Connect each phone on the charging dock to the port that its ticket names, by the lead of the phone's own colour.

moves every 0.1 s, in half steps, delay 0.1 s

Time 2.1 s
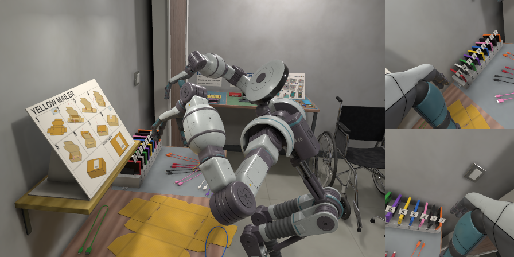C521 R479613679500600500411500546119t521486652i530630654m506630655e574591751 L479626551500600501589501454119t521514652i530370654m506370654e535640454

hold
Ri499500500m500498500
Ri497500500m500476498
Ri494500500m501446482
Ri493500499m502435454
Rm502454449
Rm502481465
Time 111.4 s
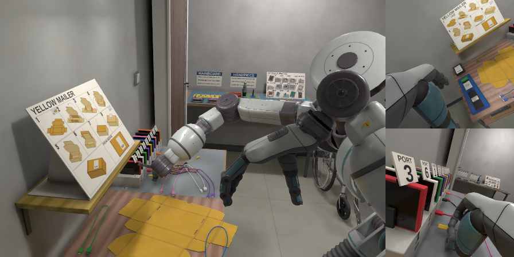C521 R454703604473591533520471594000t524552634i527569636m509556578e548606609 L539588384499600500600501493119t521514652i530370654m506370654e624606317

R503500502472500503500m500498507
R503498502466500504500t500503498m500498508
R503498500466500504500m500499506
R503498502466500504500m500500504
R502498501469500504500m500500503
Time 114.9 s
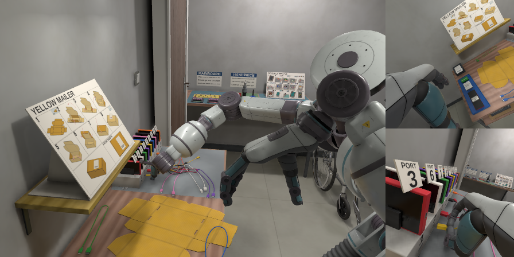C521 R451703605470592526511476596000t527552634i531568636m509556578e551604613 L539588384499600500600501493119t521514652i530370654m506370654e624606317

R492500494500516500500t500515491i499487492
R491502493500520500500t500517489i499484490
R489502491500520500500t501520487i500482488
R488502493500518500500t501522485i500480486
R491502495500514500500t503524484i503478485
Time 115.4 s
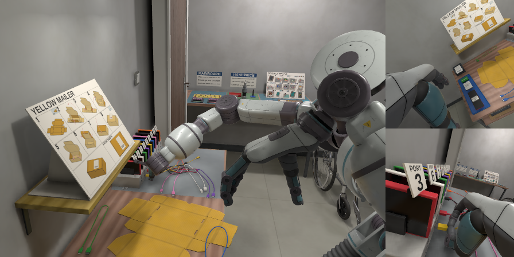C521 R450703603474592530525476594000t525553634i528568636m509556578e547607607 L539587384499600500600501493119t521514652i530370654m506370654e624606317

R492500497500510500500t504526482i505476483
hold
Rt505525482
hold
hold
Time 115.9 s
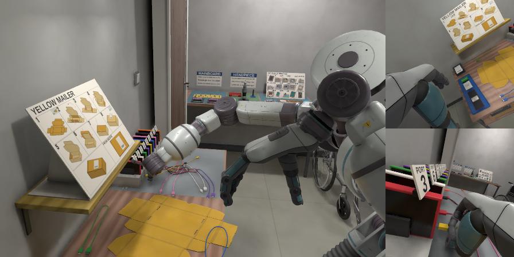C521 R449703603476592532531476592000t524554634i527568636m509556578e545609603 L539587384499600500600501493119t521514652i530370654m506370654e624606317

hold
hold
hold
hold
hold
hold
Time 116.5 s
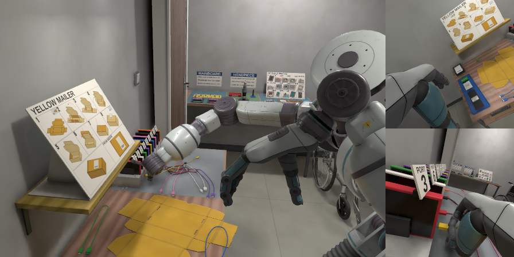C521 R449703603476592532531476592000t524554634i527568636m509556578e545609603 L539587384499600500600501493119t521514652i530370654m506370654e624606317

hold
hold
R494500501
R492502501
R489502501
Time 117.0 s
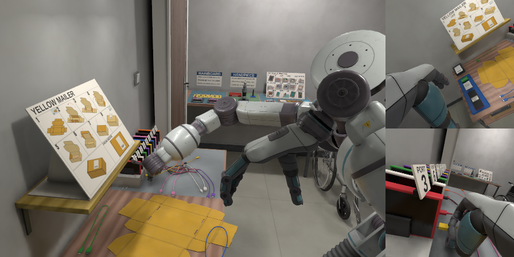C521 R449703603476592532531476592000t524554633i527568636m509556578e545609603 L539587384499600500600501492119t521514652i530370654m506370654e624606317

R485500503
R482500504
R478500503
R476500504
R474498505500500500500
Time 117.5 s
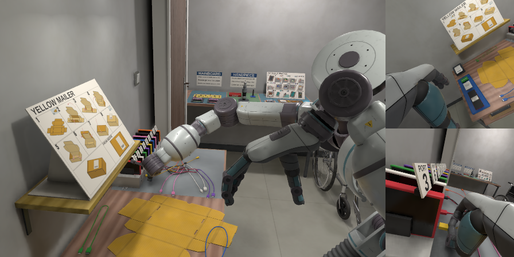C521 R449704603476592532531476592000t524554633i527568636m509556578e544609602 L540587384499600500600501492119t521514652i530370654m506370654e624606317

hold
hold
hold
hold
Rt505524483
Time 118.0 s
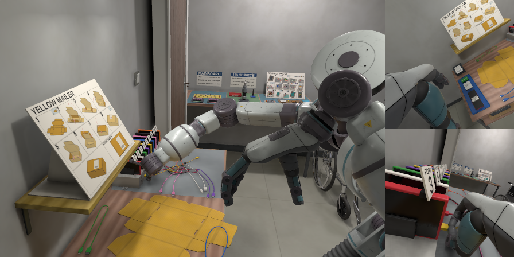C521 R447703603476592532531476592000t524554633i527568636m509556578e544610601 L539587384499600500600501492119t521514652i530370654m506370654e624606317

R486502502t503516488i504483488m500499504
R490502500t501499497i501497496m500499507
R494500501t500487500i499507499m500498510
R498498499t500485500i499509500m500500508
R502498497t501485502i499508501m500500503
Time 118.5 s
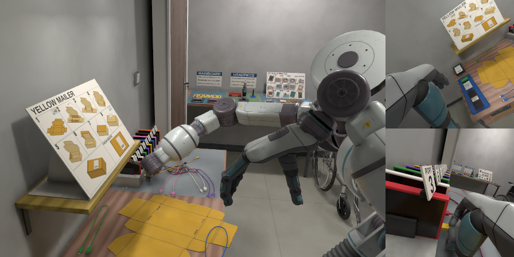C521 R447703603476592532531476592000t523548632i527573635m509554587e544609601 L539587384499600500600501493119t521514652i530370654m506370654e624606317

R504498498i499504500m500500503
R506496499500498500500t500499500i500501500m500500504
R506492499498490499500t500502500i500499500
R504490501498482499500
R504484501496474499500
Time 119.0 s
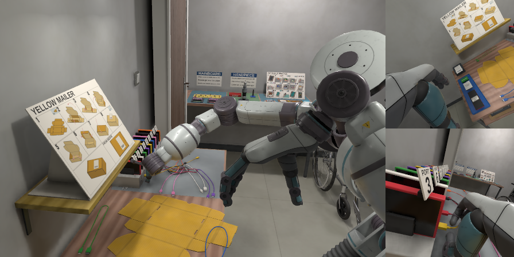C521 R448702602475592530527477593008t524538633i526578635m509555593e545608603 L539588384500600501600501493119t521514652i530370654m506370654e624606317

R506482499496466499500t500501500
R508480499493462499500
R507480498493462499500
R510482497494462498500
R512484494494462498500
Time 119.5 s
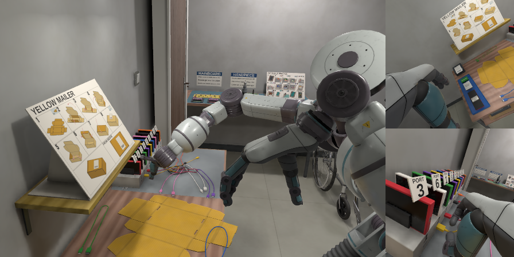C521 R449698601469593517497481598007t524539633i526578635m509555593e553601616 L539588384499600501600501492119t521514652i530370654m506370654e624606317

R520490488494462498500
R525494484495462496500e544478547
R530498481495460496500e544480544
R530498481495460496500e547484544
R529494479495462496500e546482539
